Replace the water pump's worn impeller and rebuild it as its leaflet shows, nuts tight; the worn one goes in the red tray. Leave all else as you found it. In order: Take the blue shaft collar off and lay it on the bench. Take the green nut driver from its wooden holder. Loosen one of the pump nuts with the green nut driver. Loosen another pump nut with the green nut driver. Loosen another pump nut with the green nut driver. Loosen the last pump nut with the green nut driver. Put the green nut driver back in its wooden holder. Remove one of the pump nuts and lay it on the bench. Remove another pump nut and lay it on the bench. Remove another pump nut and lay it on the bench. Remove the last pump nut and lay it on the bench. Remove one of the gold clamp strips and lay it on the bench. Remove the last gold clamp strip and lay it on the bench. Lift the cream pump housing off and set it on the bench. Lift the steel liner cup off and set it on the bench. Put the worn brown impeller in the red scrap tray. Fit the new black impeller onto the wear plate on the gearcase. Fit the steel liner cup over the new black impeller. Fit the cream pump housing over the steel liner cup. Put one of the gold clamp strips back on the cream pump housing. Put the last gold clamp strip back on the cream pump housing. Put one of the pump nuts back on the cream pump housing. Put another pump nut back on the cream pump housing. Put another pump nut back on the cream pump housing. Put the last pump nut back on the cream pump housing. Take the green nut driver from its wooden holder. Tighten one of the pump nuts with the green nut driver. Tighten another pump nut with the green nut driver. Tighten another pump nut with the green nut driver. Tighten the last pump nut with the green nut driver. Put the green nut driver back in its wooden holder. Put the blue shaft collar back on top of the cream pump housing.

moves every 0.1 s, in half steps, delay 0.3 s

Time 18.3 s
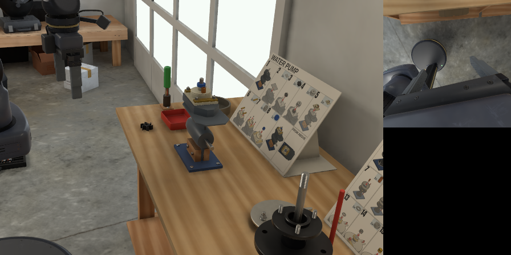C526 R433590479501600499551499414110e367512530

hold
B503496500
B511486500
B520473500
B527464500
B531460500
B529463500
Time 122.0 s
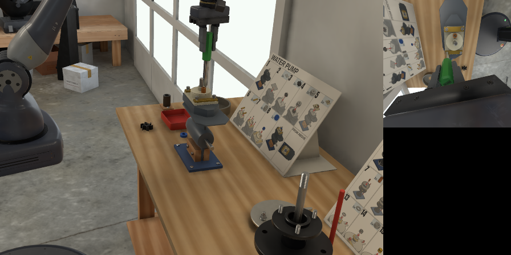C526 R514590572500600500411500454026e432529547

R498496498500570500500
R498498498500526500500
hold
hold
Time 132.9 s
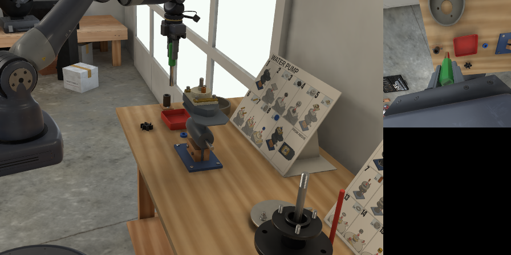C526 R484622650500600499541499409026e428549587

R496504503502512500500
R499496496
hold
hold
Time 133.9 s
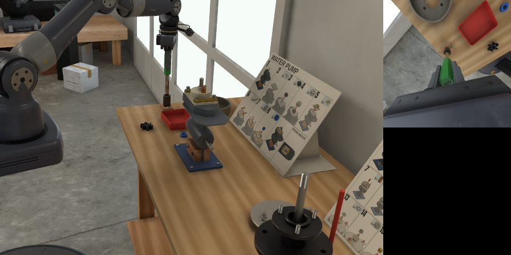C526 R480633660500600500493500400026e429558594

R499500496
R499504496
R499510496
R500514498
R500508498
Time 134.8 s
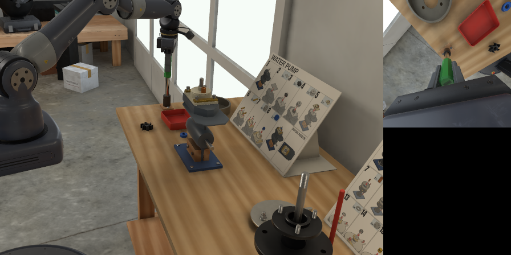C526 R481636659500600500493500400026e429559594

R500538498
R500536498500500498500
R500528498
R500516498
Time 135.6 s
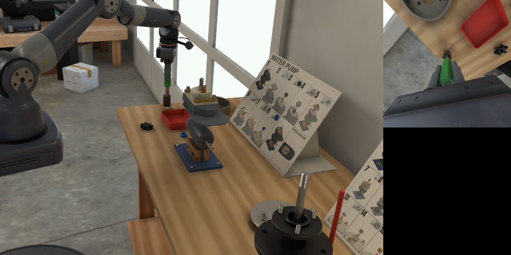C526 R481646659500600500493500400026e430562596

hold
R500498498500500500519
hold
hold
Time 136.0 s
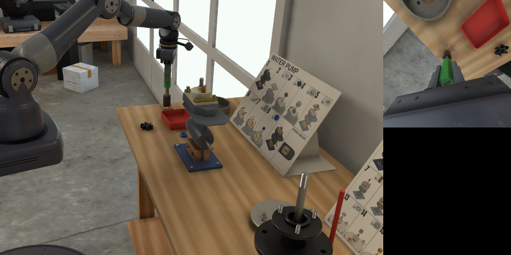C526 R481646659500600500493500400026e430562596

hold
hold
hold
hold
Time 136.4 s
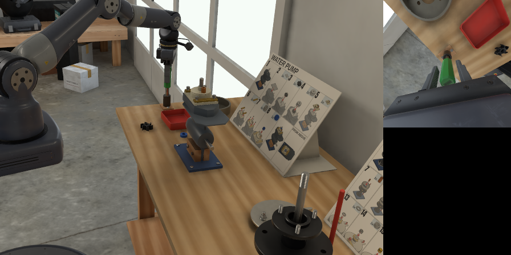C526 R481646659500600500493500400045e430562596

R499488496
R499478496
R500468498
R500462498
R500458498
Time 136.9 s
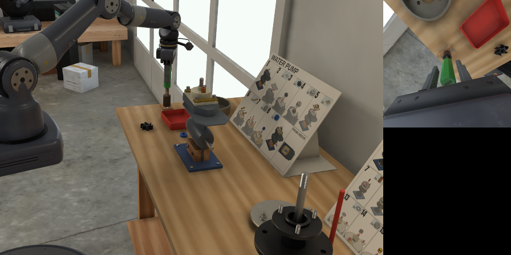C526 R481646659500600500493500400045e430562596

R499458496
R500460498
R499458494500502500500
R504454475500512500500
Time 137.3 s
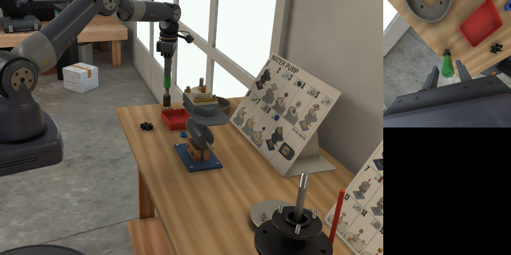C526 R481638659500600500493500400045e429559595

R510450450500522500500
R517450416500532500500
R521460389500540500472
R525466375500544500500
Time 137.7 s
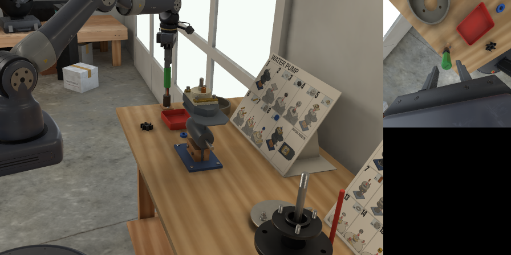C526 R481630657500600500490500401045e428555592

R527472370500544500500
R525476373500542500500
R525478375498542500500
R525480375498542500500
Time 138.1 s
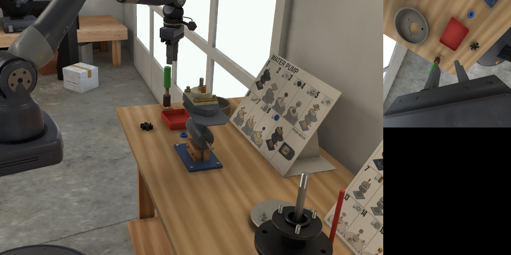C526 R486621636500600500462500407033e427540578

R527484372500542500500
R527484370500542500500
R525486373498542500500
R526490377498542500500
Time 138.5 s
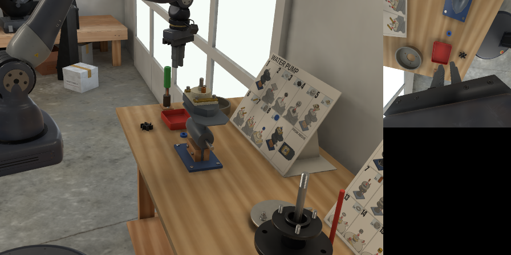C526 R492616609500600500435500424017e426530563

R524496383498542500500
R519506410498536498500
R511514440498528498500
R506512471500514500500
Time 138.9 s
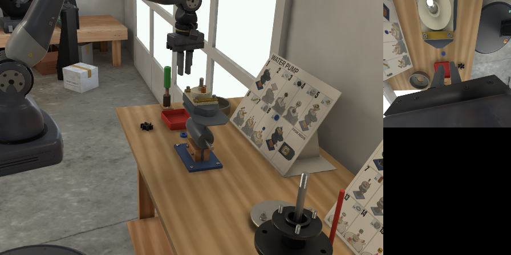C526 R498614581500600500414500449017e425525550

R500504490500504500500
hold
hold
hold
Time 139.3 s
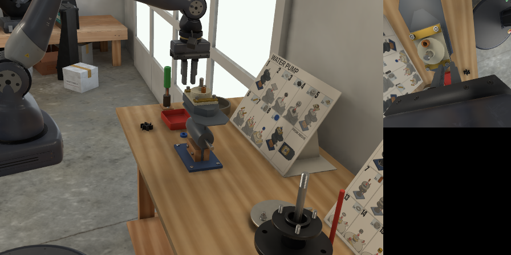C526 R501616567500600500406500467017e426524545

hold
R498500500
R498500502
hold
hold
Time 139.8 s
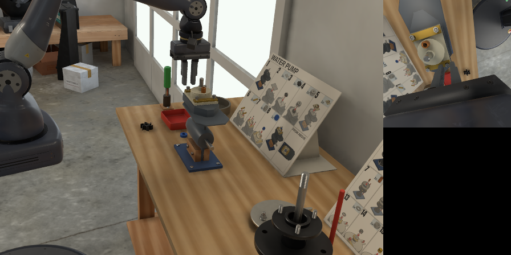C526 R501616567500600500405500467017e426524545

R500500498
hold
R500502498
R498508498
R498512498
R498510500
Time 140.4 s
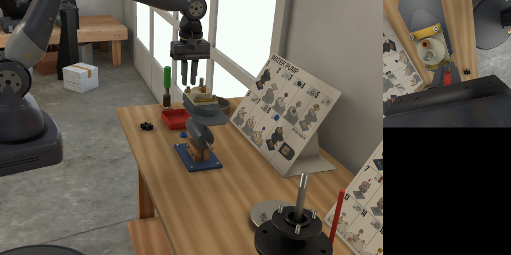C526 R501616567500600500405500467017e426524545

R498506500
R498504498
R500502498500500500484
hold
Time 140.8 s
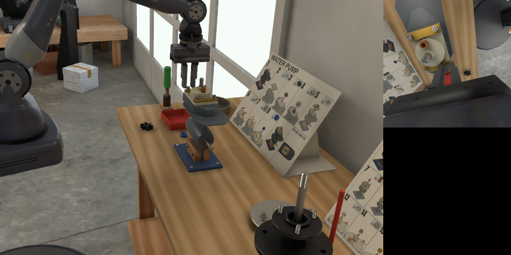C526 R501619567500600500405500467017e426525545

hold
hold
hold
hold
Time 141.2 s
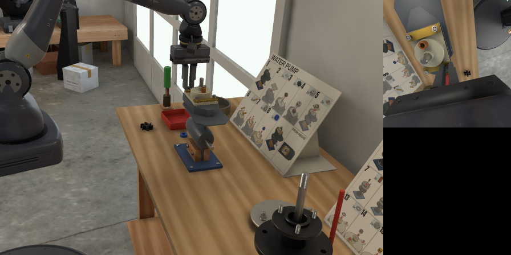C526 R501619567500600500405500467009e427525546

R500498500500454500500
R500498500502408500500
R500498500502390500500
R500498500502388500500
R500498500502388500500
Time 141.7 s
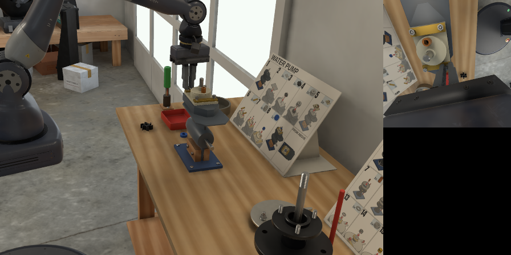C526 R501619567500600500415500447009e427525546

R500498500500388500500
R500498500500390500500
R500498500502388502500
R500498500502390502500
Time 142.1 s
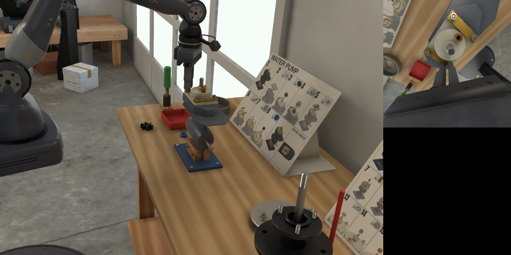C526 R501619567500600500482500402009e427525545

R500498500502388500500
R500498500502388500500
R500498500502388500500
R500498500502390500500
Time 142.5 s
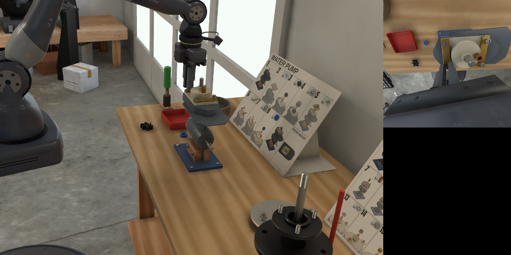C526 R501619567500600500561500420009e427525545

R500498500502388500500
R500498500502386500500
R500498500500388500500
R500498500502390500500
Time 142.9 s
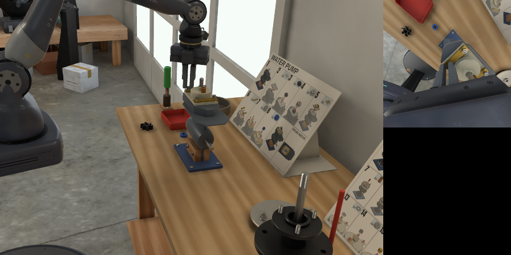C526 R501619567500600500600500492009e427525545

R500498500502392500500
R500498500502408500500
R500496500500428500500
R500496500500448500500
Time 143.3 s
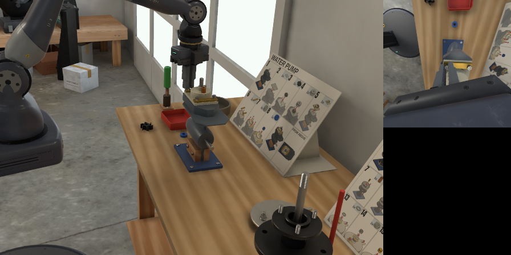C526 R501619567500600500573500568009e427525546

R500496500502462500500
R500496500502470500500
R500496500502476500500
R500496500500478500500
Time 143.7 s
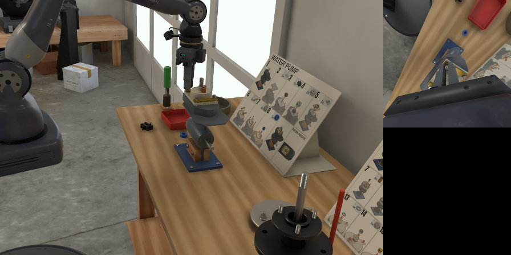C526 R501619567500600499531501595009e427525546

R500496500500478500500
R500496500502480500500
R500496500502482500500
hold
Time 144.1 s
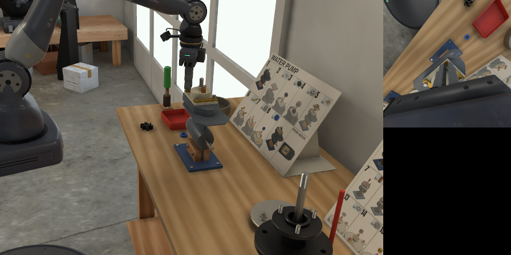C526 R501619567499600499513501599009e427525546

R500498498500496498500
hold
R498498500500500500500
R498498500
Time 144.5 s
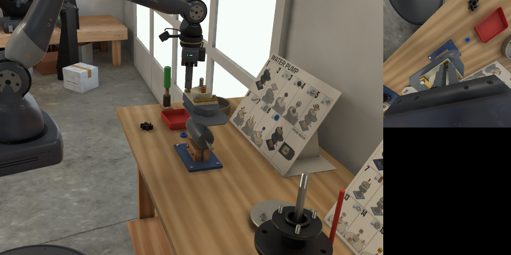C526 R501619567499600500502500600009e427525545

hold
R500496498
R500488498
R498480498500504500500
R489478496500526498500
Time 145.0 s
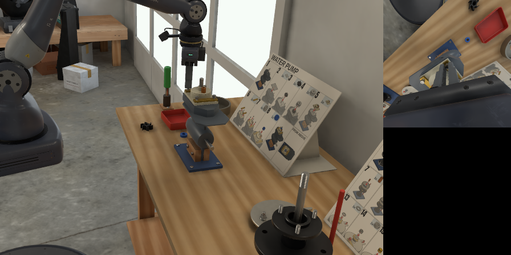C526 R501618567500600500502500600009e427525546

R477482493500552500500
R457500486500578500500
R440522481498594500500
R430544478498602500500
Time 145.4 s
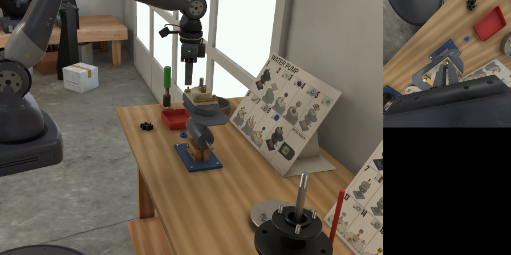C526 R500615567500600500510500600009e425524545

R428560479500604500500
R434576478500606500500
R442582481498606500500
R455588485498604500500
